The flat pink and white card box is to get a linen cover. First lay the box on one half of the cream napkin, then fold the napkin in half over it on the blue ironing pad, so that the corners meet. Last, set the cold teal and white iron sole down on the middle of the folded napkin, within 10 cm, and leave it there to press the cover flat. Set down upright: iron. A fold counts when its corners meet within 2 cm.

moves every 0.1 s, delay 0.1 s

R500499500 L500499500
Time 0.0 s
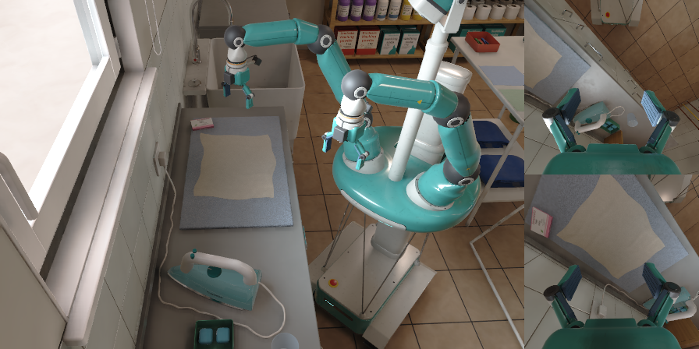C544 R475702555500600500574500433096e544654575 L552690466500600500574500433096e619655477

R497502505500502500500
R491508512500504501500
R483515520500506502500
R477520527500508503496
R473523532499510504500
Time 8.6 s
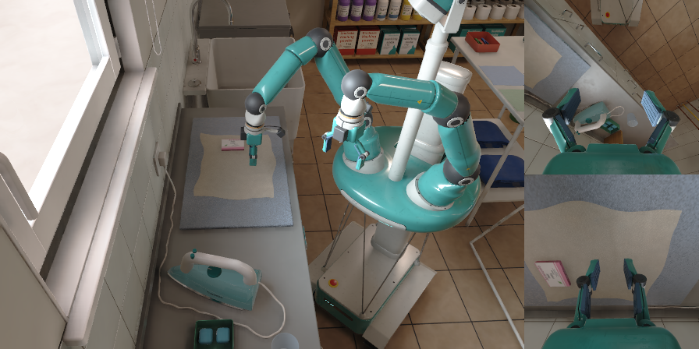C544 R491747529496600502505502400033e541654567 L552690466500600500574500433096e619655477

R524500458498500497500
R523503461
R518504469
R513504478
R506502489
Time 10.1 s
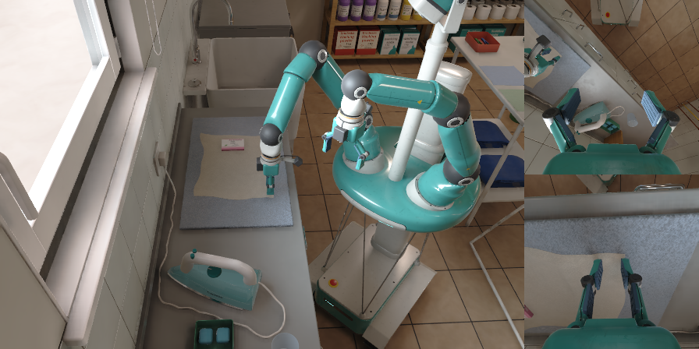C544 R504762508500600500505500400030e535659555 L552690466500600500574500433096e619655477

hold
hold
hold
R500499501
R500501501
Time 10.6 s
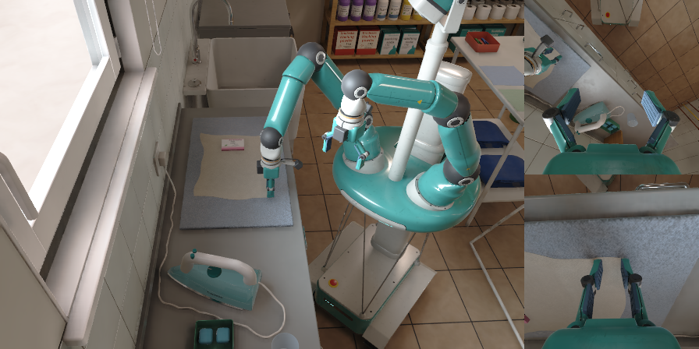C544 R504763508500600500505500400030e535659554 L552690466500600500574500433096e619655477

R500502500
R500502500
R500503501500500501490
R500502503500500500490
R500502505500500500490
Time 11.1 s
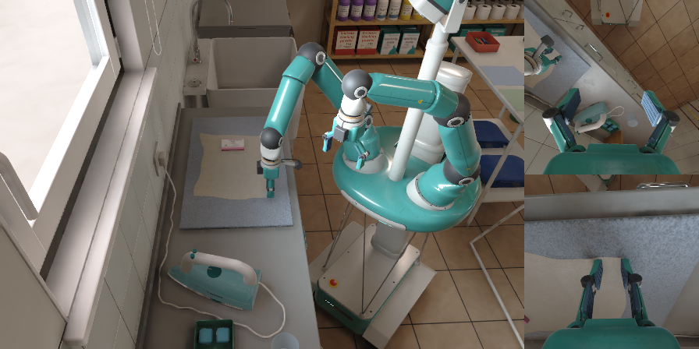C544 R504763508499600500505500400030e535659555 L552689466500600500574500433096e619655477

R500502505500500500490
R500502505500500500490
R500502506500500500490
R500502507500500500490
R501502506500500500492
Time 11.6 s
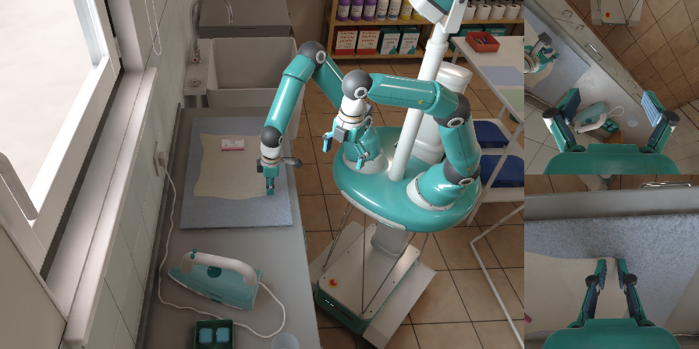C544 R503763511499600499504499400010e535659556 L552689466500600500574500433096e619655477

R501502504500500500495
R501502504501500500495
R501502503501500499494
hold
R500502502501500500495
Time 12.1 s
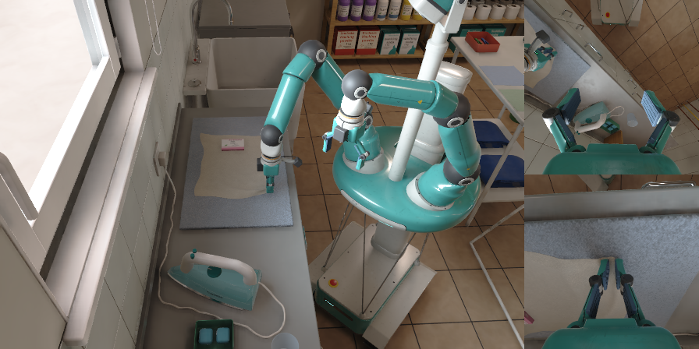C544 R503763511500600499504499400005e535659557 L552690466500600500574500433096e619655477

hold
hold
hold
hold
hold
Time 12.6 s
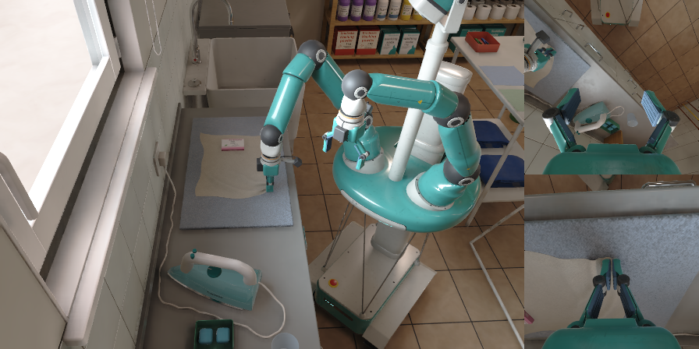C544 R503763511499600499504499400002e535659557 L552690466500600500574500433096e619655477

R501494510
R500485519
R499475526
R499468530
R499467533
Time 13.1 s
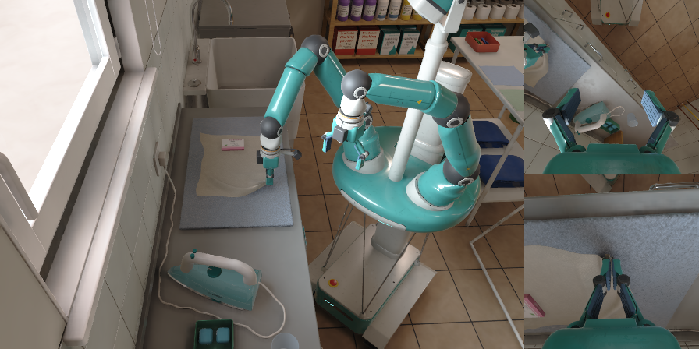C544 R503756520499600499504500400002e542654566 L552689466500600500574500433096e619655477

R499470536
R498477541
R498484544
R498492546
R498497547501500499500
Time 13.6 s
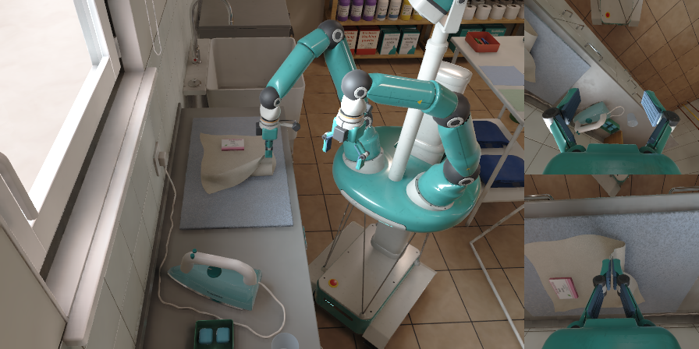C544 R502743541499600499504499400002e554649579 L552689466500600500574500433096e619655477

R498499547
R498500547
R498504544
R498509539
R498513534
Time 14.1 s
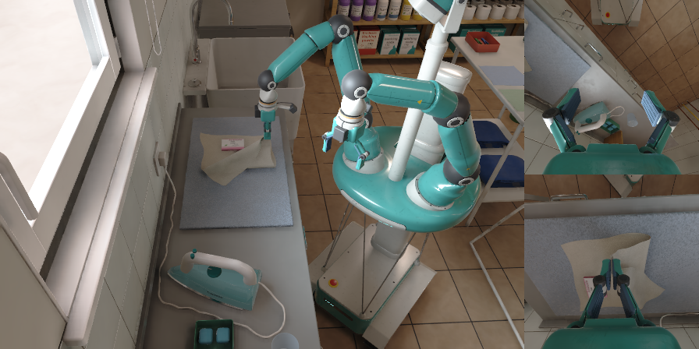C544 R501745566500600499504499400002e560648583 L552689466500600500574500433096e619655477

R499516531
R499519528
R499521527
R499521527
R499519527
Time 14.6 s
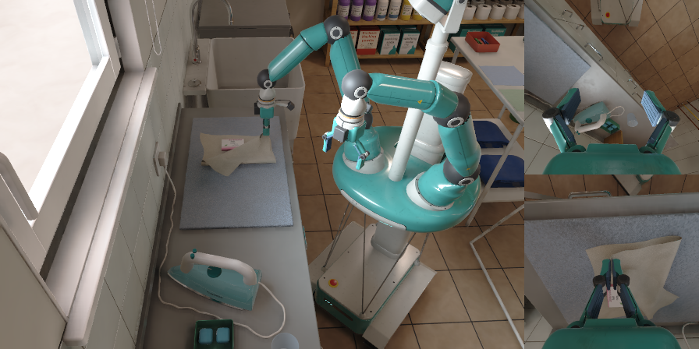C544 R500755582501600500504499400002e554651584 L552689466500600500574500433096e619655477

R499516523
R499513518
R500507511
hold
hold
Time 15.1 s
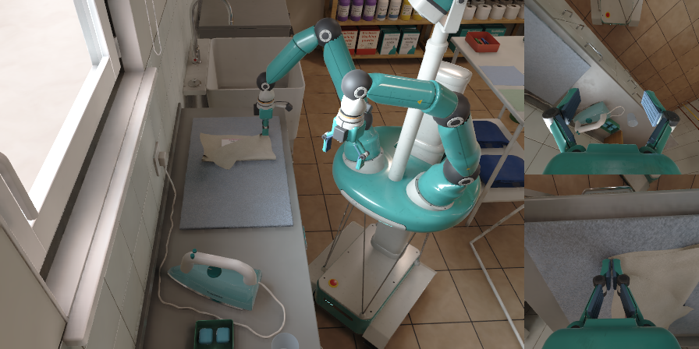C544 R500762591500600500504500400002e550653586 L552689466500600500574500433096e619655477

hold
R500499500501500500526
hold
hold
hold
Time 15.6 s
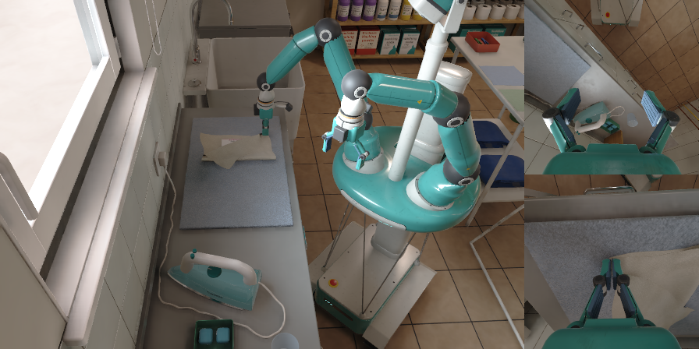C544 R500762591500600501504501400004e550653586 L552690466500600500574500433096e619655477

hold
hold
R500497500
R500489500
R499478499500499500500
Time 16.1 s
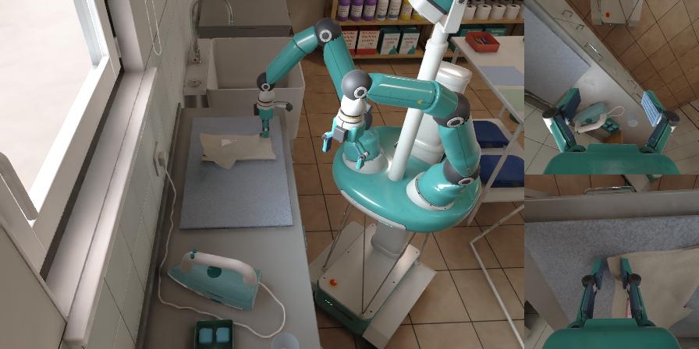C544 R500761591500600501504501400028e552652585 L552690466500600500574500433096e619655477

R496468495500497500500
R491464489500494500500
R482475477499487500500
R474489467499480499497
R470498462500477499500
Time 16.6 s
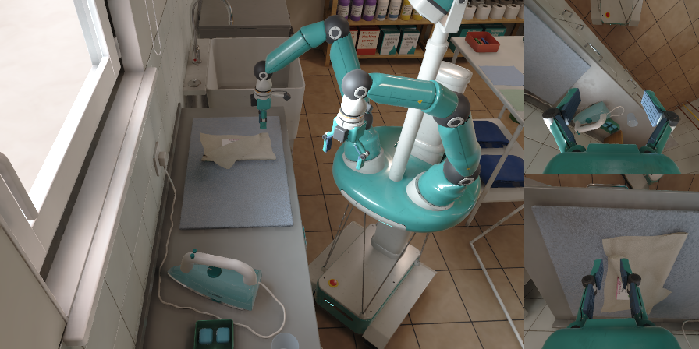C544 R494747584500600500519500402028e553651583 L552689466500600500574500433096e619655477

R469499461500477500500
R470499462499477501500
R471499462499478501500
R470500462499478500500
R469500462500478500497
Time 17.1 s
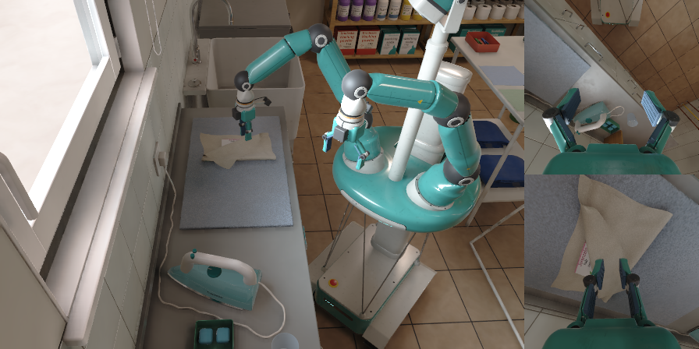C544 R476747561501600501562500421025e538658577 L552689466500600500574500433096e619655477

R471500464500478501500
R474499467499480501500
R480499474499485500500
R485499482500489500500
R492499491
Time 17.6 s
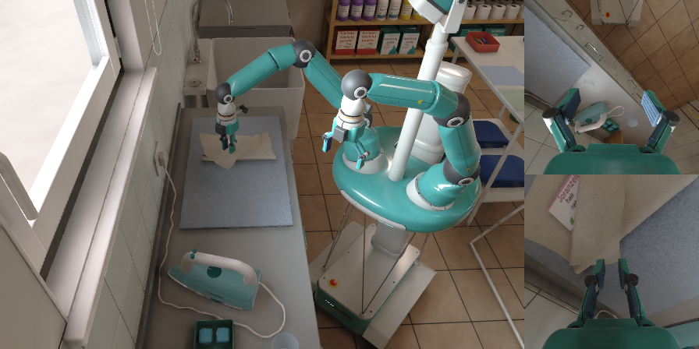C544 R464747545501600501583500444022e526666568 L552690466500600500574500433096e619655477

R498498497499498501500
hold
hold
hold
hold
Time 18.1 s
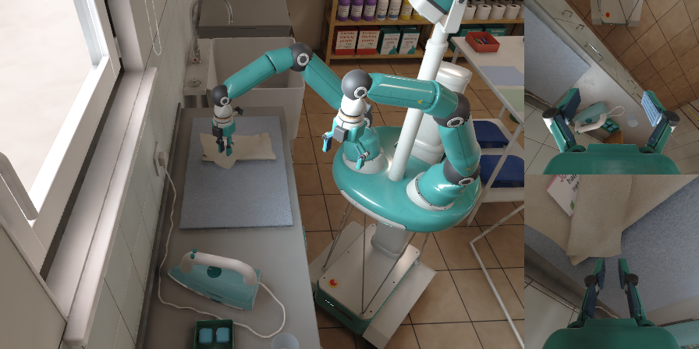C544 R462747544500600500585500447022e526666568 L552690466500600500574500433096e619655477

R501500501
hold
hold
hold
R499504500500497500500
R498510500500492500500
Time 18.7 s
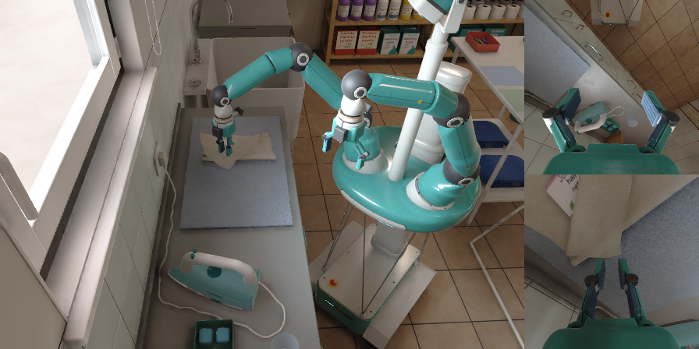C544 R462749544500600500587500450022e526666568 L552689466500600500574500433096e619655477

R498516499500488500500
R497519499500486500500
R498519499500488500500
R498517499500491500500
R499516499500495500500
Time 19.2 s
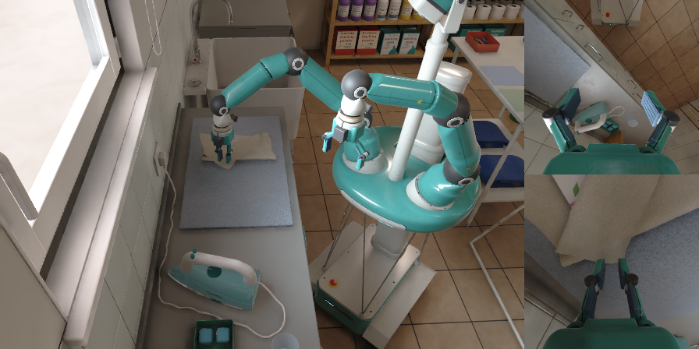C544 R461759543500600501595500469022e522670566 L552690466500600500574500433096e619655477

R500515500
R500508500
hold
hold
R501499501
hold
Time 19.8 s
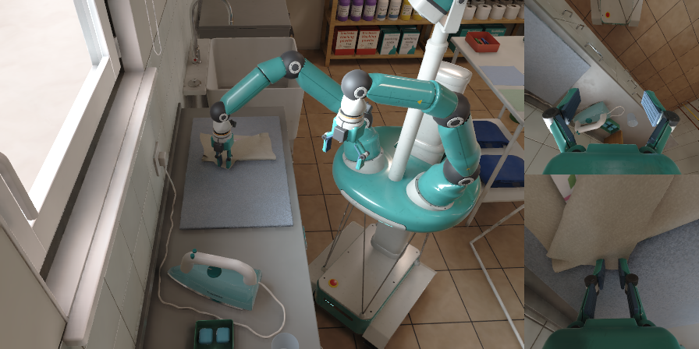C544 R461763543500600500595500469022e520672566 L552690466500600500574500433096e619655477

hold
hold
R500500500499499500500
R500501500
R500502500
R500503500500500500492
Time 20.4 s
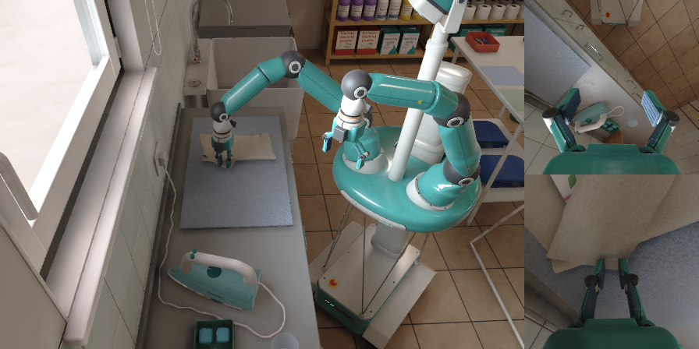C544 R461763543500600500595500470022e520672566 L552689466500600500574500433096e619655477

R499503501
R498503501500499500490
R497503501
R497503501500500500491
R497503501
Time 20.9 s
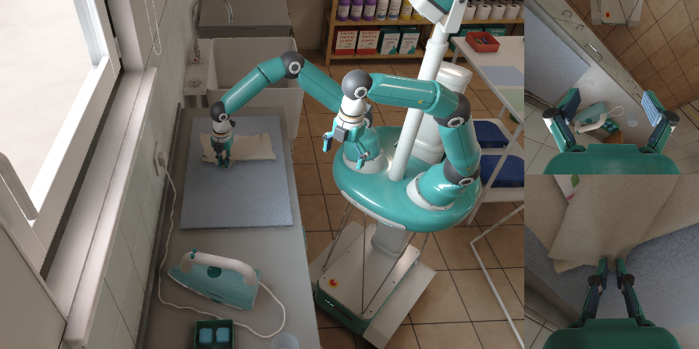C544 R460763543500600500596500471008e520673566 L552689466500600500574500433096e619655477

R497502502500500500495
R496502502
R496502501
hold
R499503501
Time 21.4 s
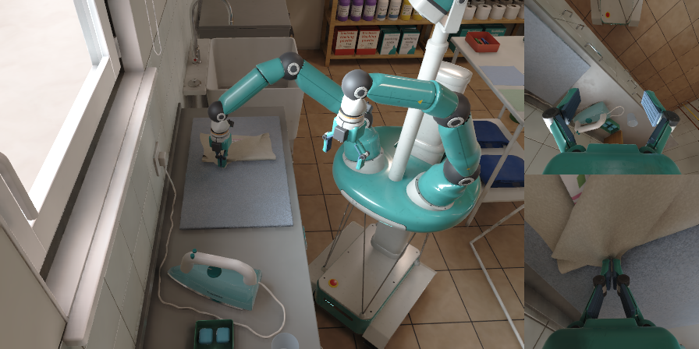C544 R458763544500600500596500471002e519674566 L552689466500600500574500433096e619655477

hold
hold
R497495506500504500500
R494487512500509500500
R492478517500514501500
R492472521500517501500
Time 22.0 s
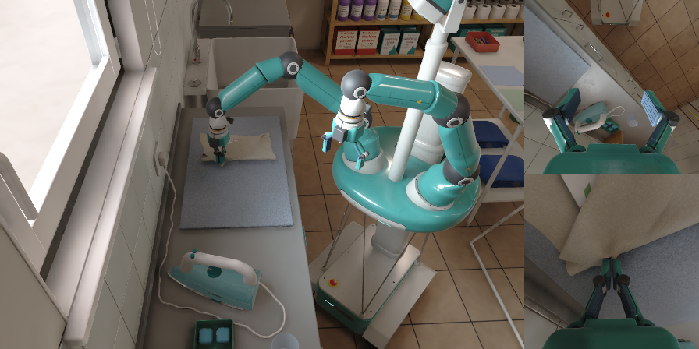C544 R456757549499600500590500456002e520673568 L552690466500600500574500433096e619655477

R490472524500518500500
R489478524500518500500
R490485524500519500500
R491489523500519500500
R490494524500519500500
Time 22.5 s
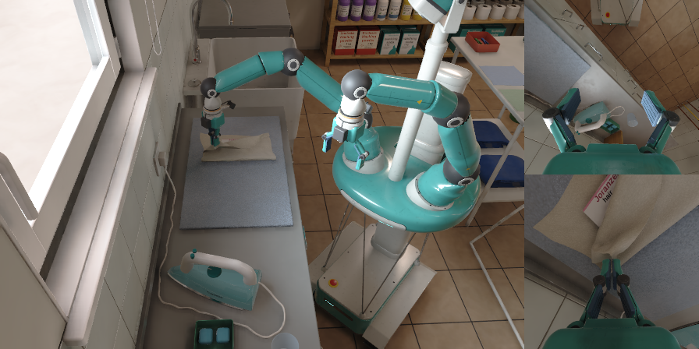C544 R451748561499600500572500430002e520673572 L552690466500600500574500433096e619655477

R489498524500519500500
R490501524500519500500
R490502524500518501500
R490505523500518501500
R490508523500518500500
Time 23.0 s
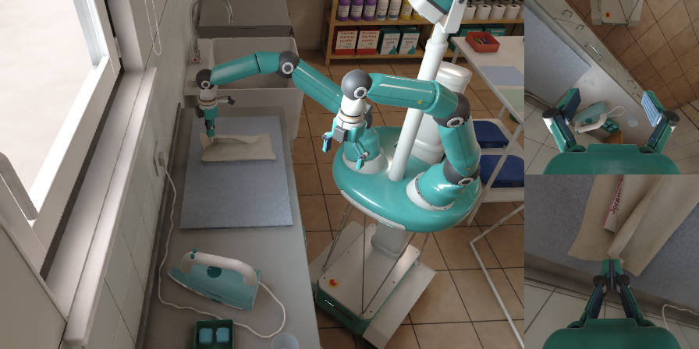C544 R444750575499600500540500408002e516679576 L552689466500600500574500433096e619655477

R491509521500516500500
R492509519500513500500
R492511519500511501500
R492513520500511501500
R491514520500510500500
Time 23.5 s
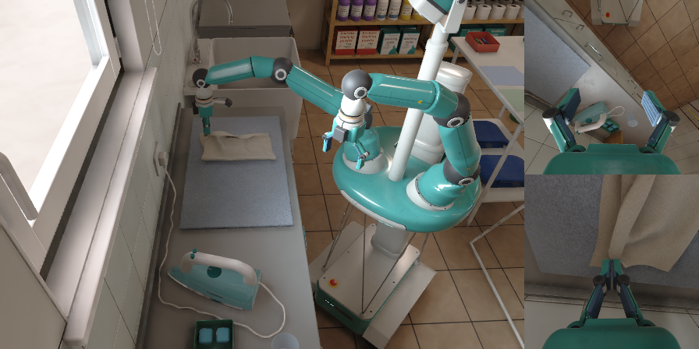C544 R440755585498600500519500402002e512687580 L552689466500600500574500433096e619655477

R492515520500509500500
R493514518500509501500
R494511515501508501500
R496506509
R499502503500501500500
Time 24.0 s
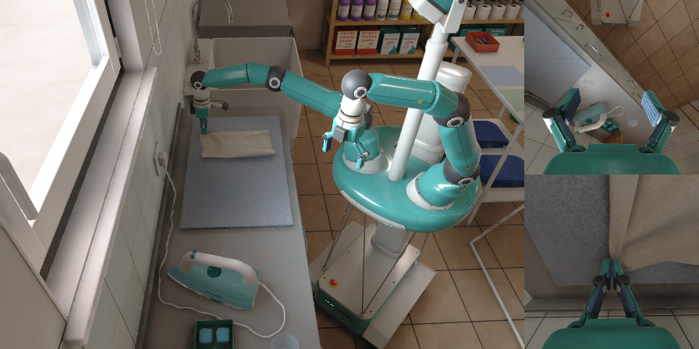C544 R437762593498600500505500400002e508696582 L552689466500600500574500433096e619655477

hold
hold
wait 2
R500498504500500500513
R500498508500500500522
R500499510
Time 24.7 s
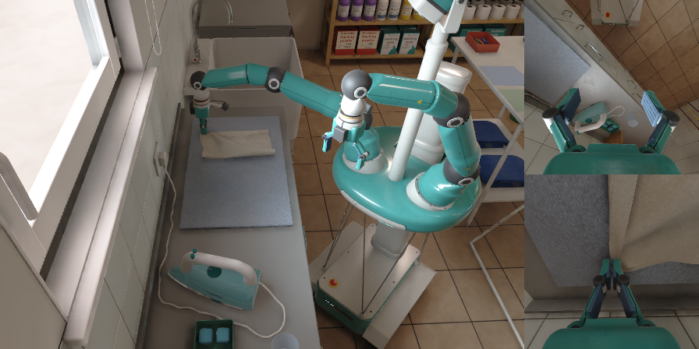C544 R436762594498600500505500400002e508697583 L552690466500600500574500433096e619655477

R500499510
R500496512
R501492514
R504481510
R509471503500500500508
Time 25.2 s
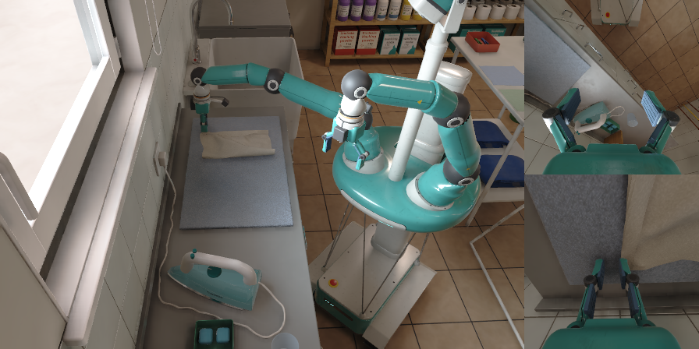C544 R437760600498600500505500400024e508698586 L552690466500600500574500433096e619655477

R518470497 L501499500
R528475494
R536480491500500499510
R543485489
R548488487500500499514
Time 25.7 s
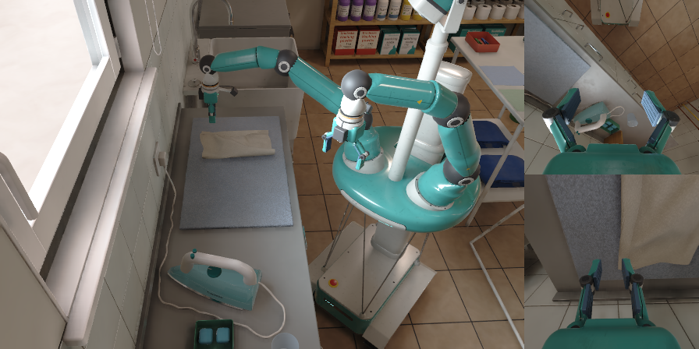C544 R453747597498600500505500400041e523673586 L552690466500600500574500433096e619655477

R549489487
R548489487500500499513
R546490488
R540491489499500498508
R530493492
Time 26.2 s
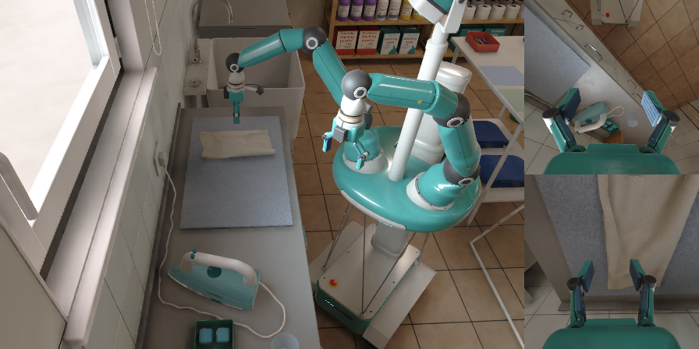C544 R477742590499600500505500400064e544656585 L552690466500600500574500433096e619655477

R518495496
R508498499
hold
R500499500
hold
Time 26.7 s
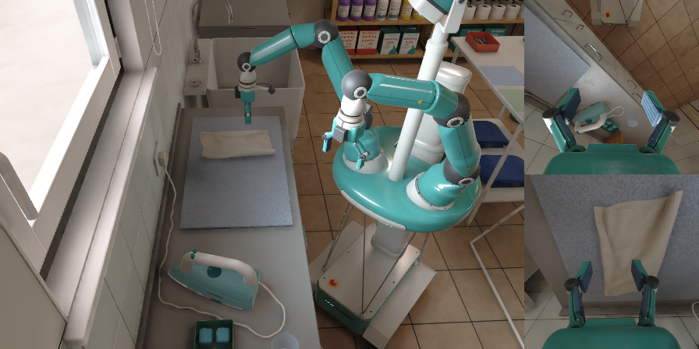C544 R482741589500600500505500400064e548654584 L552690466500600500574500433096e619655477

hold
R500498488499501501500
R499496474497502502500
R499494460496502503500
R499493451495503503497
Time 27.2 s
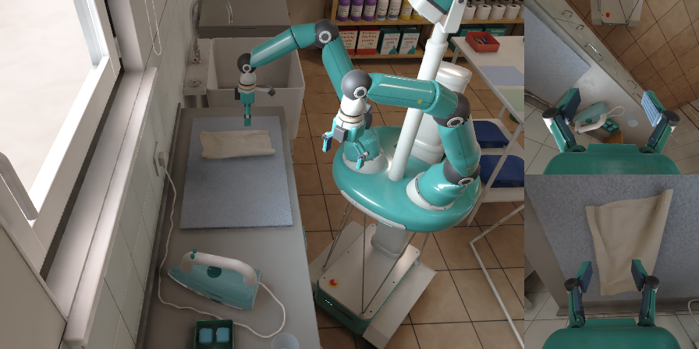C544 R482740581498600497503497400064e549653583 L552690466500600500574500433096e619655477

R499493447494503503500
R498492446493504504500
R498492446493504504500
R498492446493504504500
R498493445493503504500
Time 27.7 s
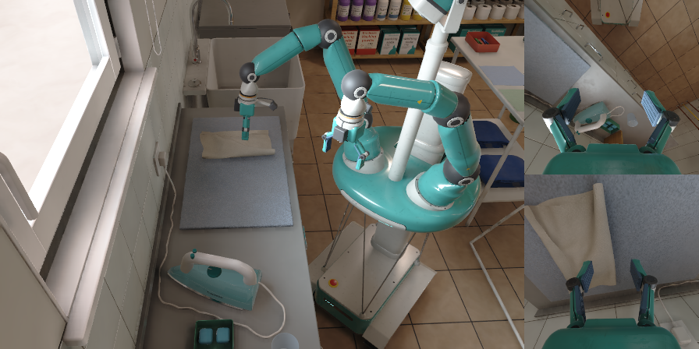C544 R481736552491599488497487401061e549652579 L552690466500600500574500433096e619655477

R499493445492503504500
R499493445492504503500
R498492445493504504497
R498492445493503504500
R498492446493503504496
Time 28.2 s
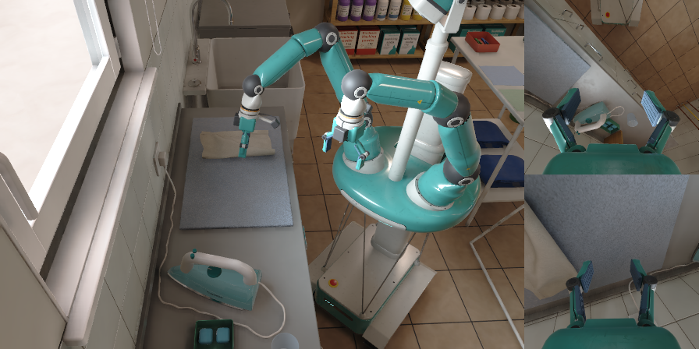C544 R480733522483596477491475404059e546652572 L552690466500600500574500433096e619655477

R498493446493504504500
R498493445493504504500
R498492445493504504500
R498492446493504504500
R498493446493503504500
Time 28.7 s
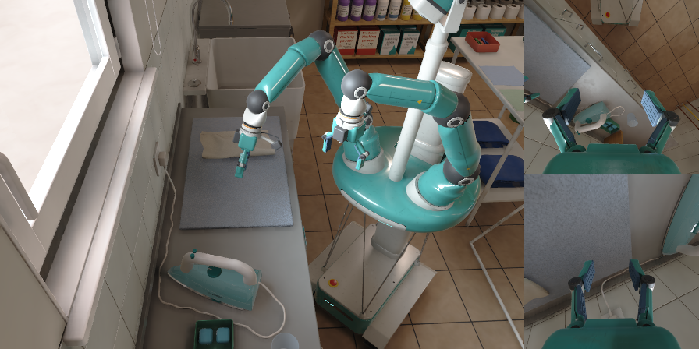C544 R479730493474591468487463408057e540655560 L552690466500600500574500433096e619655477

R498493446493503504497
R497494446493503504500
R496495446493504504500
R495497446492504505500
R494498446491505506496
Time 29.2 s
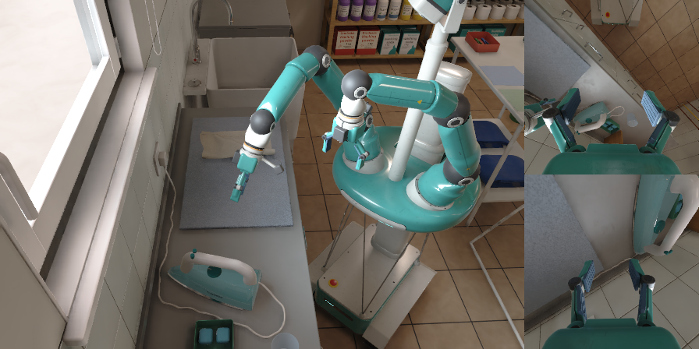C544 R477727463466585459483452414057e536661542 L552690466500600500574500433096e619655477

R494499446491505506500
R493499446491505506500
R492500447491505505500
R492501451491505505500
R494501461493504505500
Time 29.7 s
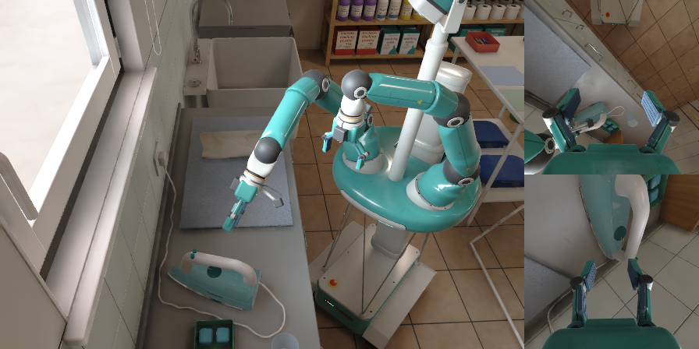C544 R473728434454574451481437424053e535673522 L552690466500600500574500433096e619655477

R496500473495502504500
R497498487497501502500
R498498497
hold
hold
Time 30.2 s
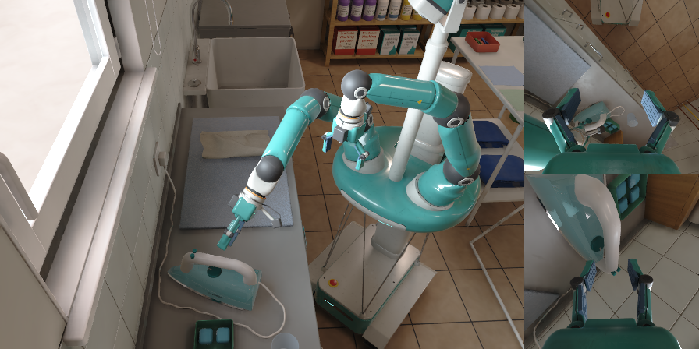C544 R472728424450569448481432429053e535678517 L552690466500600500574500433096e619655477

R495505497499499499500
R490511493498497498497
R487515491497497498500
R488514490497497498500
R489513489
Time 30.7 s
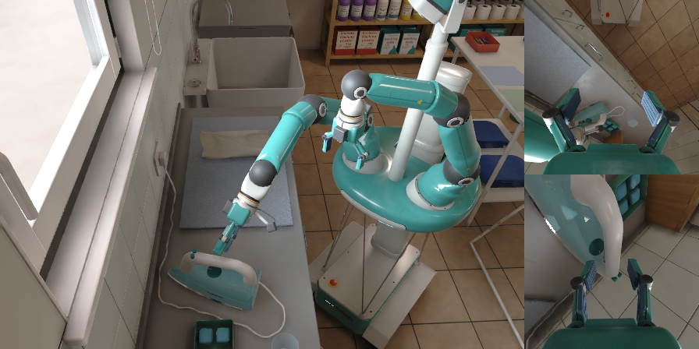C544 R467734420454569444482431430050e532685513 L551690466500600500574500433096e619655477

R490513489
R492512490
R493509492
R496504496
hold
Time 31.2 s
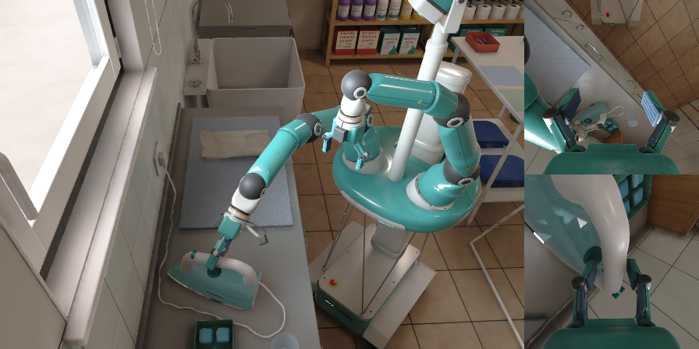C544 R463740415455569443482430431050e530697507 L552690466500600500574500433096e619655477

hold
R501498500500500500460
R500498500500500500460
R501499500500500500460
R501499501500500500460
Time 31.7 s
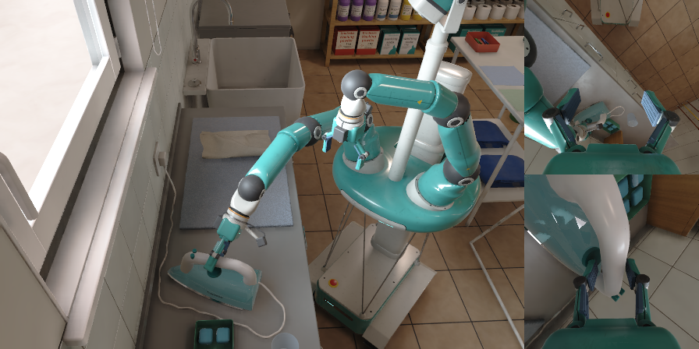C544 R463740415455568443482430431030e530697507 L552690466500600500574500433096e619655477

R501498501500500500464
hold
hold
hold
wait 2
R503490505
